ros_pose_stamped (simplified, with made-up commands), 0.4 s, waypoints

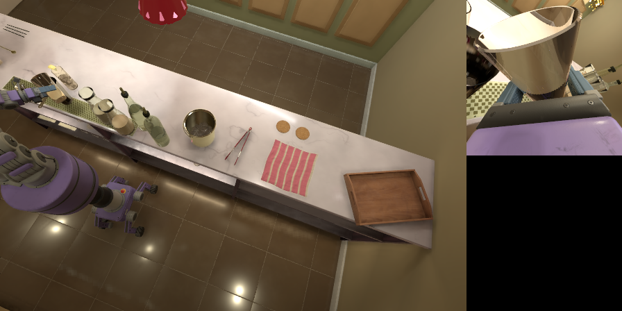R 498 150 223, 70 -66 -29, -18 -55 82, 81. Base. Camera -87 -975 1339, 34 2 -94, 20 -98 5
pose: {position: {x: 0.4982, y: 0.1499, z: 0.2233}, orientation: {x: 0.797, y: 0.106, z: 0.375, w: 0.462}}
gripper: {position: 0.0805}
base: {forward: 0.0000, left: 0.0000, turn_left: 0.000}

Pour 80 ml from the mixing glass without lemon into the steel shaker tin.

pose: {position: {x: 0.5009, y: 0.1518, z: 0.2210}, orientation: {x: 0.792, y: 0.142, z: 0.352, w: 0.479}}
gripper: {position: 0.0708}
base: {forward: 0.0000, left: 0.0002, turn_left: 0.000}
